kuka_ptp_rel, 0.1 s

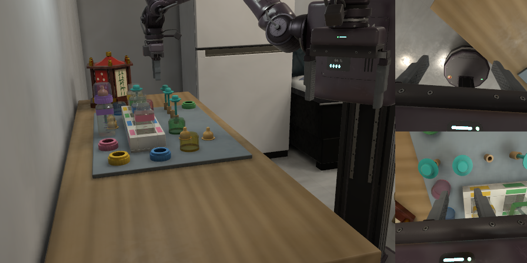R joints 22 135 -58 86 -65 43 -79, 180 -695 160, 0 1 -100, 59 80 1, 44. L joints 140 17 -125 90 -75 47 154, 501 104 230, 0 0 -100, 0 -100 0, 110. Torso joints 573. Base. Camera 1180 332 384, -73 -61 -30, -63 77 -3

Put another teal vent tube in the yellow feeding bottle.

R: PTP_REL {A1 1.08, A2 0.24, A3 -3.42, A4 -0.96, A5 1.30, A6 0.40, A7 -2.04}
